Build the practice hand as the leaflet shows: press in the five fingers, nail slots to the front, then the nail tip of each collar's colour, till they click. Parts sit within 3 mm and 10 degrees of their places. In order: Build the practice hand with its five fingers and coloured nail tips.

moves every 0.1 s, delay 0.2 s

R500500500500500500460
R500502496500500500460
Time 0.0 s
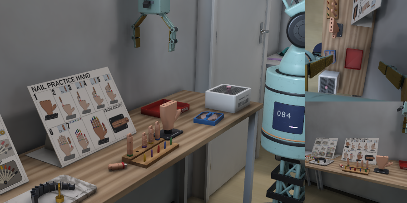C517 R501581728500600500419500558176e577409704

R499504489500500500460
R498509476500499500460
R497513464500499500460
R496517455500499500460
R496517451500499500460
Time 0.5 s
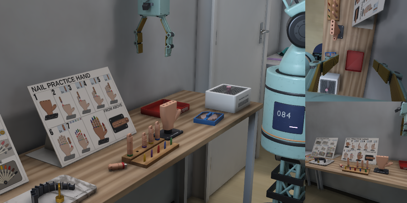C517 R501583721500600500418500558135e576409702

R497518450499499500460
R496519450499499501460
R496519450498498501460
R496518449498498500463
R497518450
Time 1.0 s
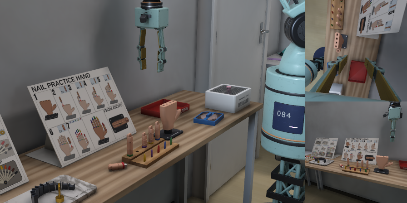C517 R498593694500600502417499556068e568412689

R496519449498499501500
R496518450
R496519450498499500500
R496519449497498500500
R496519449
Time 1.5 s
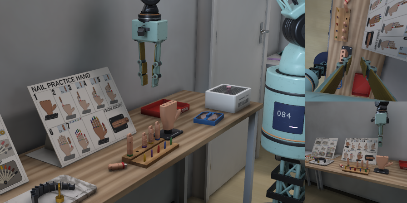C517 R496603667500600502416499554038e560418673

R496518450
R496519450
R496518450
R496518450
R496519454
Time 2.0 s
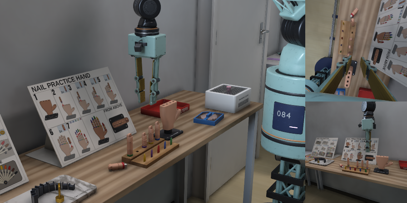C517 R495613640500600502415500553038e552426656

R497521462
R497521474
R499521486
R499517495
R499513499
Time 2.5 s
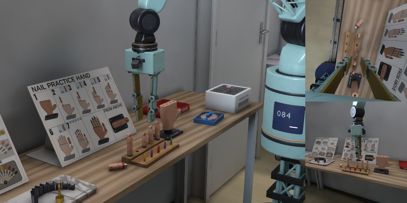C517 R493624620501600501415500553038e546435640

R499507501
hold
hold
hold
R500500500
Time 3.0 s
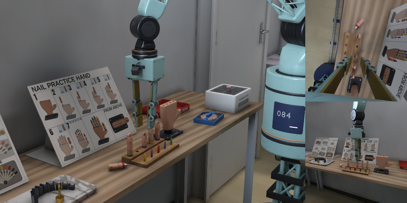C517 R493629620500600500415500553038e542439639

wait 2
R500505499
R500510498
R500517497
R500520497
R499522498
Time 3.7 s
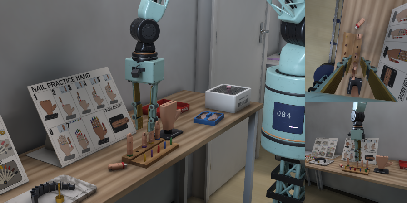C517 R493632619500600500415500553038e541440638

R500520499
R500513500
R500507500
hold
R500501500
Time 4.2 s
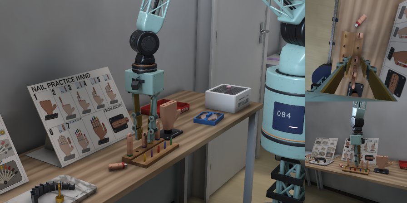C517 R493641618500600500415500553038e535448635

hold
R500500500501500500462
hold
hold
hold
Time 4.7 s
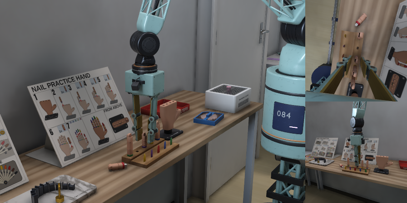C517 R493642618500600500415500553035e535448635

hold
hold
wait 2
R500496500
R500491500
R500479500
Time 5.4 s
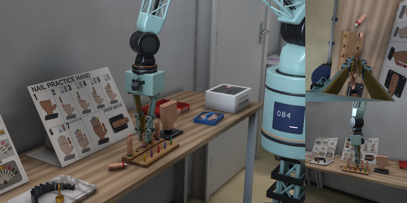C517 R493642618500600501415500553014e535448635

R501468501
R502457503
R504453508500501499500
R508457517
R513464528500501499500
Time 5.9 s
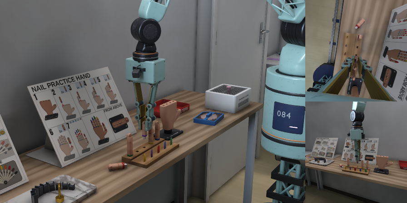C517 R493628619499600500415499553014e543438638

R517473538
R521479545501502499500
R522482547
R523482548501502498500
R521484545502502498500
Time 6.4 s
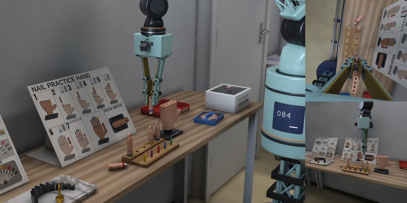C517 R500610635498600499416499555014e557423652

R518489539502502498500
R513499527
R508508517
R503511507
R501509502
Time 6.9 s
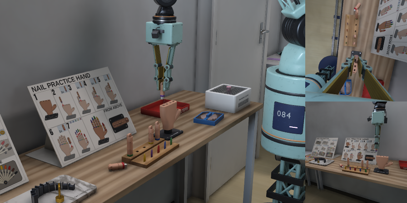C517 R511603656499600499418500557014e565414666

hold
hold
hold
hold
R500501500
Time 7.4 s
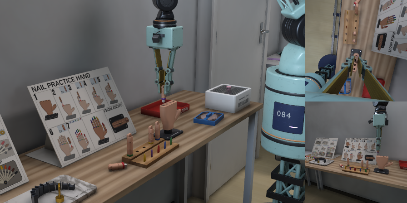C517 R511607658500600500418500557014e562416666

hold
hold
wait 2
R500502500
R500504500
R499506500
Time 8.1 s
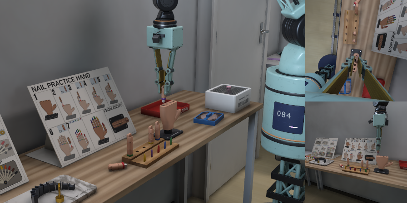C517 R511607658500600500418500557014e562416666

R500505500
R500505500
R500505500
R500505500
R500505500
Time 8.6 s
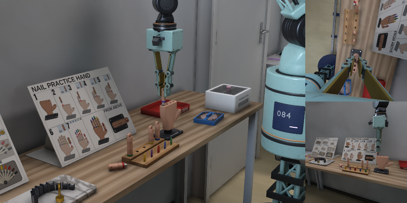C517 R511610658500600500418500557014e560418666

R500505500
R500506500
R500505500
R500505500
R500506500
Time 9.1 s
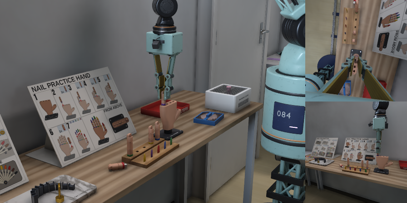C517 R511613658500600500418500557014e557420665

R500507500
R500508500
hold
R500505500
R500503500
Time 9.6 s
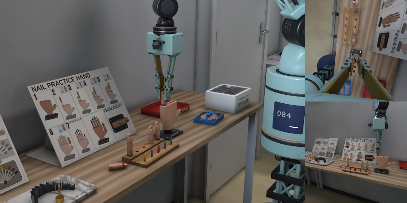C517 R511613658500600500418500557014e557420665

R500501500
R500498500
hold
hold
R500500500
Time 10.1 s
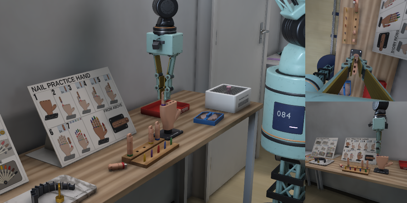C517 R511613658500600501418500557014e557420665

hold
R500500500500500500500
R500500500
hold
hold
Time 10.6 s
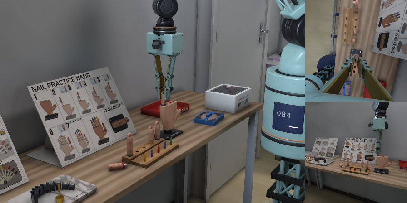C517 R511613658500600501418499557014e557420665

hold
hold
hold
hold
hold
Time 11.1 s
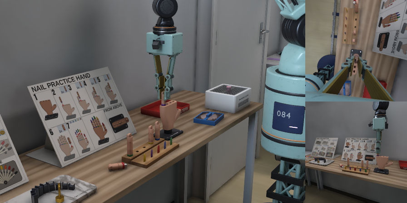C517 R511613658500600500418500557014e557420665

hold
hold
R500500500500500500524
hold
hold
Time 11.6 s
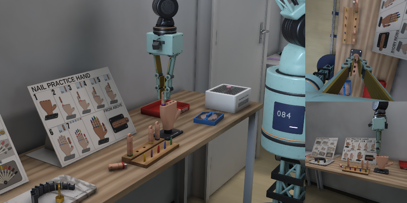C517 R511613658500600501418500557014e557420665

hold
hold
hold
R500492500
R500483500
R499474496
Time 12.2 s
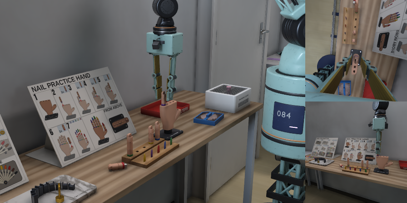C517 R511613658500600501418500557039e557420665

R497473490
R494482481500499500500
R491497473500498500500
R490517469500498499500
R490531470499498499500
